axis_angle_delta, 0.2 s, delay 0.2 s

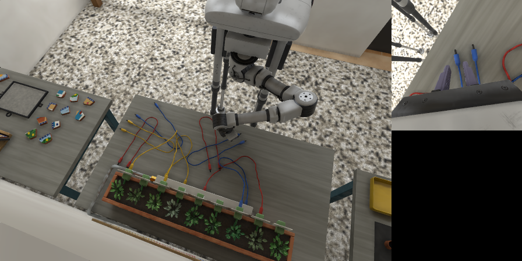R 512 53 43, -30 30 -91, 71 71 1, 30. Base. Camera 1095 82 1169, -43 -18 -89, -33 94 -3

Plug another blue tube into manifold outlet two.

position: -1.2 1.4 -2.6; rotation: -0.07 -0.07 -0.99 0.5
base: 0.0 0.0 0.0
